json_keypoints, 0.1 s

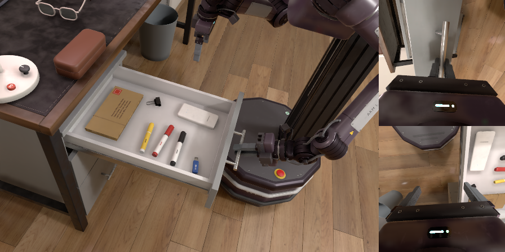R 368 72 175, 0 0 -100, 0 100 0, 110. L 142 337 23, 89 0 -46, -46 0 -89, 12. Camera 227 968 802, 9 -65 -76, -95 -29 13
{"right": {"points": [368.8, 71.8, 294.9, 368.5, 6.6, 175.1, 368.5, 136.6, 174.8]}, "left": {"points": [36.0, 337.1, 78.7, 135.2, 336.9, 9.3, 149.8, 336.9, 37.4]}}

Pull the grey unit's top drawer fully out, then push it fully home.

{"right": {"points": [367.6, 72.1, 295.2, 367.7, 6.8, 175.3, 367.3, 136.8, 175.1]}, "left": {"points": [33.4, 337.3, 78.0, 134.8, 337.1, 13.0, 144.1, 337.1, 30.7]}}
